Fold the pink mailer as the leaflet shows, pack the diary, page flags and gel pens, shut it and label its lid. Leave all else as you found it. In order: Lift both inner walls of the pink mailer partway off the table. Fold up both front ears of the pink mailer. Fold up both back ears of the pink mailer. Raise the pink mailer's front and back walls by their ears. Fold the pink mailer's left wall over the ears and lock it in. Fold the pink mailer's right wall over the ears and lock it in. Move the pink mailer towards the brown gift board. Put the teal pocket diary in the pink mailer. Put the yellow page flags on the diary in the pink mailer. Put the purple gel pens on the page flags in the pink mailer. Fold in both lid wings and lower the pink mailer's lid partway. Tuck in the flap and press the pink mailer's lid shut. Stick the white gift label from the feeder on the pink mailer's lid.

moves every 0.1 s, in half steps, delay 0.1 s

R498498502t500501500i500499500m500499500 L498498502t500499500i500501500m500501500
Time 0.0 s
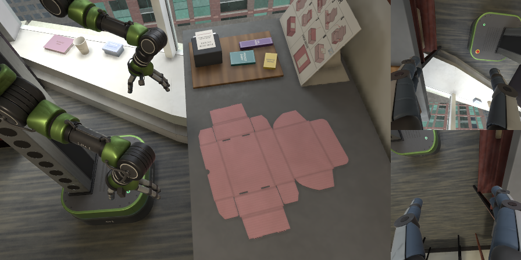C557 R430720339500600500600500504126t500425646i512574647m488574647e372639374 L432720448500600500400500496126t500575645i512426647m488426647e375637482

R506496499499502496500t500509500i500491500m500491500 L506496501498498498500t500491500i500509500m500509500
R519490496496504491500t500512500i500488500m500488500 L518490500497492493500t500488500i500512500m500512500
R540482492494508480500t500511500i500489500m500489500 L539482500493484486500t500489500i500511500m500511500
R562474488492512472500t500510499i500490499m500490499 L560474498490476480500t500489500i500511500m500511500
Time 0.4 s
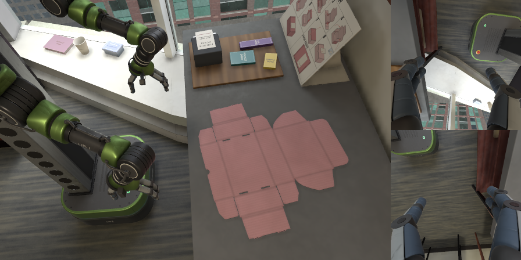C557 R433719339504600498600496502109t500436646i512562647m488562647e372639374 L435719448503600499400503492109t500564646i512437647m488437647e375637482

R577468483489518463500t500511500i500489500m500489500 L575466501487470475500t500489500i500511500m500511500
R585464483490522461500t500511500i500489500m500489500 L585460505485466472500t500489500i500511500m500511500
R585462485492524460500t500512500i500488500m500488500 L583458511485464474500t500489500i500511500m500511500
R582462489494526460500t500511500i500489500m500489500 L578458518486462479500t500489500i500511500m500511500
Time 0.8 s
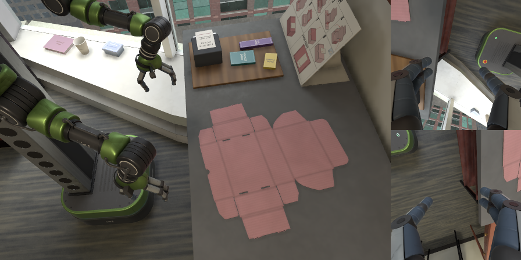C557 R447714336524597492597476492083t500449646i512549647m488549647e373639374 L448713448517598494405515474084t500551646i512450647m488450647e375637484

R572464497497530465500t500511500i500489500m500489500 L566464528487460485500t500489500i500511500m500511500
R560468504502534472500t500511500i500488500m500488500 L551470539489456494500t500489500i500511500m500511500
R547474512506540479500t500512500i500488500m500488500 L532478552489456502500t500489500i500512500m500512500
R533482519512542484500t500512500i500488500m500488500 L518484561490456510500t500488500i500512500m500512500
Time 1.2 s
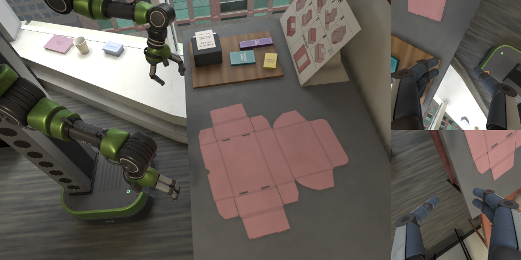C557 R458709336538592486588460475056t500463646i512536647m488536647e374639374 L458708453524597492414518452058t500538646i512463647m488463647e376637487

R523486525517544489500t500512500i500488500m500488500 L507488565490456516500t500488500i500512500m500512500
R516490532520544494500t500513500i500487500m500487500 L503486566490456518500t500487500i500513500m500513500
R509492535521544498500t500505499i500496499m500496499 L502484568490456518500t500496499i500504499m500504499
R505494536522544501500t500513496i500490497m500490497 L502480568488458518500t500488496i500510497m500510497
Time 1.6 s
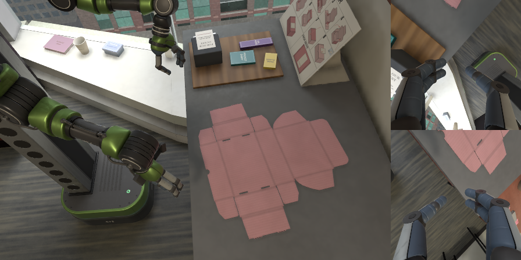C557 R461707340538591485577460451029t500476646i512523647m488523647e375639374 L459706463517598492427507432031t500525646i512476647m488476647e377637491

R504492538524544503500t500504499i500497499m500497499 L502476568488458518500t500496499i500503499m500503499
R502490537524544503500t500510497i500492498m500492498 L504470568487458516500t500489497i500508498m500508498
R504486540525542505500t500497502i500501502m500501502 L506462569487456516500t500502502i500500502m500500502
R504480540525542505500t500502500i500499500m500499500 L506456571487456514500t500497500i500502500m500502500
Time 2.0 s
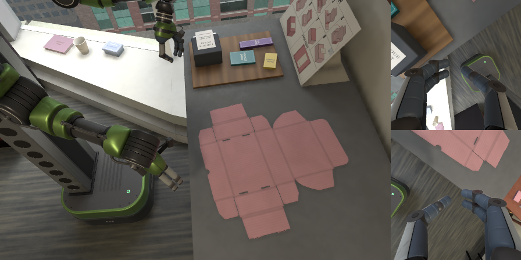C557 R462706346533594488563469429016t500484643i512517645m488517645e376638374 L459702474510599488445495416017t500517643i512482645m488482645e377637495

R508472540525540505500t500495502i500503501m500503501 L505450573485456513500t500492497i500507498m500507498
R508466540525540507500 L503448574485456513500t500503501i500499501m500499501
R509462543527540508500i500502501m500502501 L500446576483458513500i500497501m500497501
R507458544529538510500 L498444577483458515500
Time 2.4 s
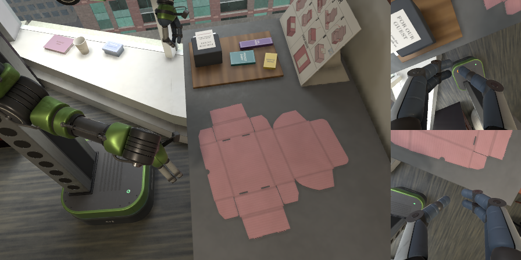C557 R464702353527596495546482413023t500480645i512520646m488520646e377638373 L460694486506598481468484407018t500518644i512483646m488483646e377637499

R507454546530536512500 L494442578481458514500
R504452548530536514500 L491440580481458514500
R502448549531534517500 L487438581479460514500
R497448553531532517500 L483438580479462512500
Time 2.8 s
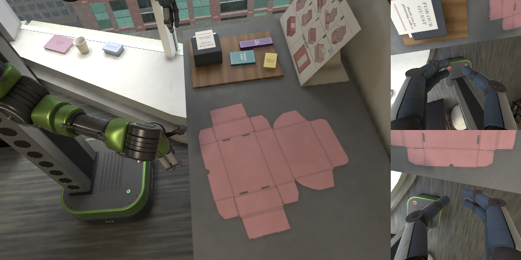C557 R464693362519598507525503403024t500479645i512520647m488520647e378638373 L459683500504595470495470405024t500521645i512480646m488480646e376637504

R495444552533530519500 L483444570481466510500
R493440554534528521500 L484454556486472509500
R490436555536526524500 L488470536491482506500
R490434555536524524500 L494482521
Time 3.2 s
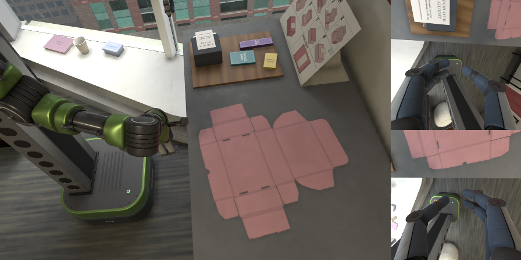C557 R464685370510597521510520403024t500479645i512520647m488520647e379637373 L457677508505593464510463407024t500521645i512480646m488480646e374637508

R489440551532522523500 L496492507498496502500
R491450543526518520500
R492464529519512514500
hold
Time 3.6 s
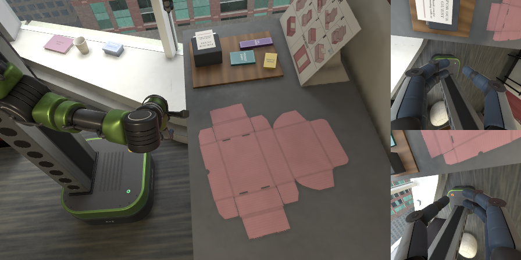C557 R462676378502593536496536407024t500479645i512520647m488520647e380637373 L457676509505593463512462408024t500521645i512480646m488480646e374637508

hold
hold
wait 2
R498498502
R496498501 L498498502
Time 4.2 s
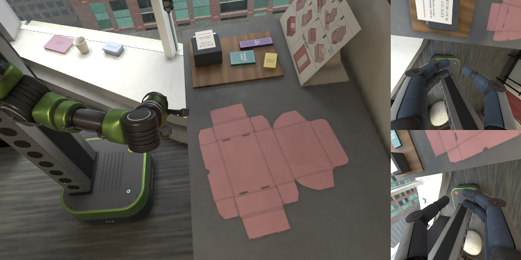C557 R462676378501593537495537407024t500479645i512520647m488520647e380637373 L457676509505593463512462408024t500521645i512480646m488480646e374637508

L496498501
hold
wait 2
L498498500
B501498501
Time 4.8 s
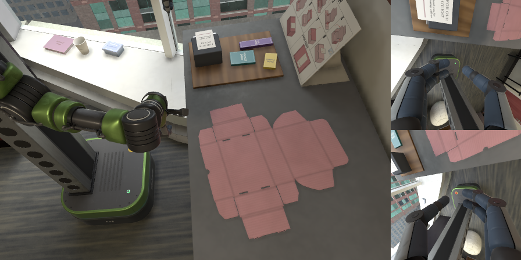C557 R462676378501593537495537407024t500479645i512520647m488520647e380637373 L457676509505593463512462408024t500521645i512480646m488480646e374637508

B504492502
B509483504
B513474507
B517466509
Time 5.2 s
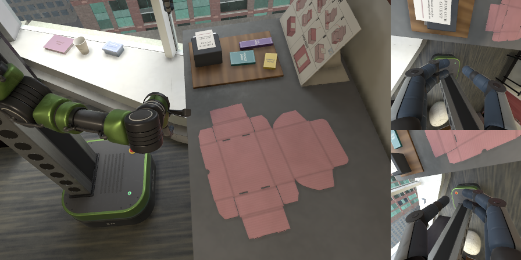C557 R465675375501593537497537407024t500479645i512520647m488520647e384637367 L459676505505592462513462408024t500521645i512480646m488480646e377637503

B521459511
B525453512
B528448514
B530443515
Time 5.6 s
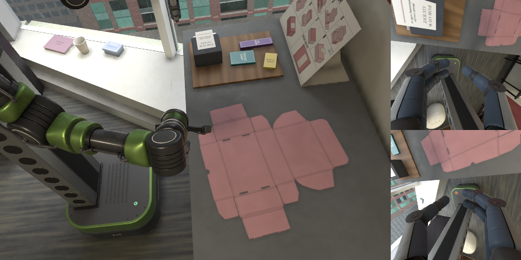C557 R479676360500593537500537407024t500479645i512520647m488520647e397637351 L468676490506593463516462409024t500521645i512480646m488480646e386637486

B531440516
B532438517
B533437517
B534436517
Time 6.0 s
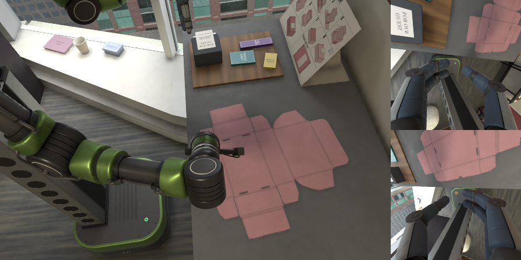C557 R497676342498593537504537407024t500479645i512520647m488520647e416637329 L480676472508593463520462410024t500521645i512480646m488480646e398637463

B533437517
B532440517
B530443515
B527448514
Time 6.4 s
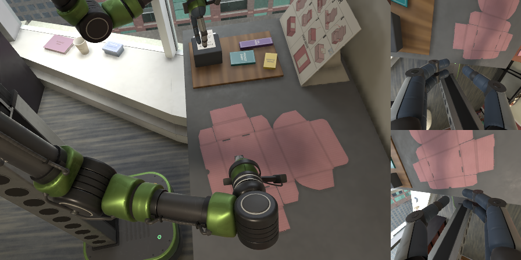C557 R517676325496593537509538408024t500479645i512520647m488520647e436637308 L493676454510593464525463411024t500521645i512480646m488480646e411637442

B524453512
B521460511
B517467509
B513475507
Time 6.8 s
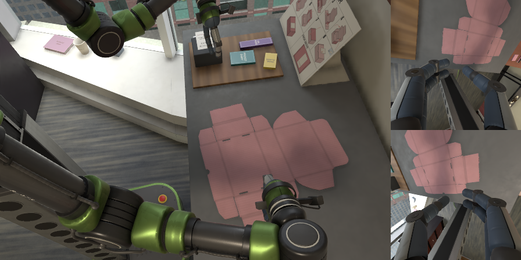C557 R530676314495593537512538408024t500479645i512520647m488520647e450637295 L502676442511593464528463411024t500521645i512480646m488480646e421637427

B508483504
B504492502
hold
hold
